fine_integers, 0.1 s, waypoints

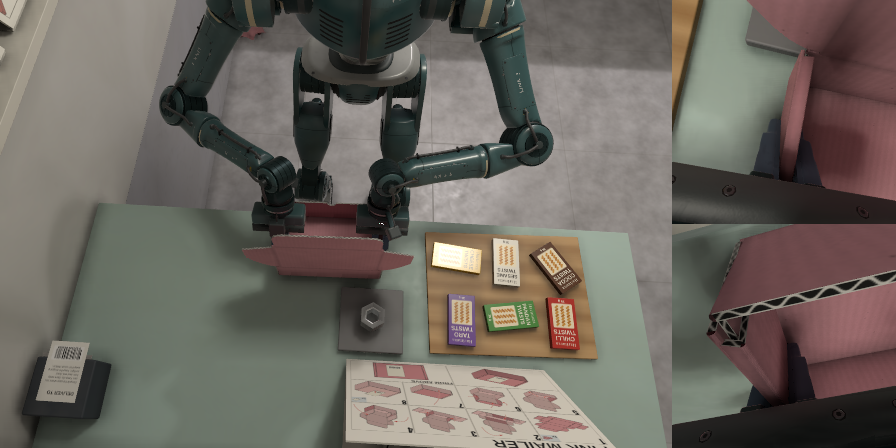R 474 -161 24, 45 -1 -90, -1 100 -1, 9. L 468 64 24, 45 2 -90, 0 -100 -2, 9. Base. Camera 830 -18 1063, -38 -2 -93, -6 100 0
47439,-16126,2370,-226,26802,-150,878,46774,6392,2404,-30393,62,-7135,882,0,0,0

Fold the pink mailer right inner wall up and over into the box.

47452,-16126,2344,-128,26864,-661,0,46595,6154,2417,-30329,221,-7072,36,1860,0,-10
